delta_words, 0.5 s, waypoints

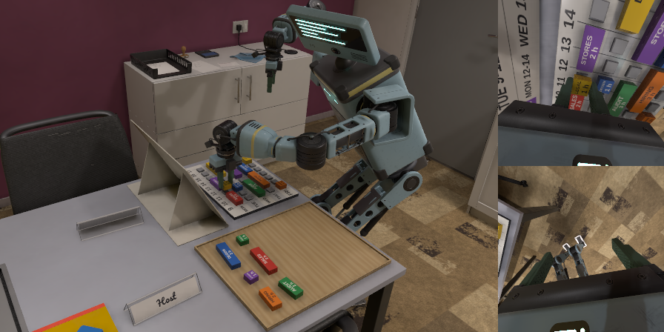R 128 715 2004, 1 100 -1, 16 1 99, 110. L -52 889 1423, 1 100 0, 82 -1 57, 30. Base. Camera 945, 2 50 87, 100 -4 0

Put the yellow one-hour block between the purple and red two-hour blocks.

R right 0 L right 1 down 16 away 1 tipaway 0 close 10 B500500500
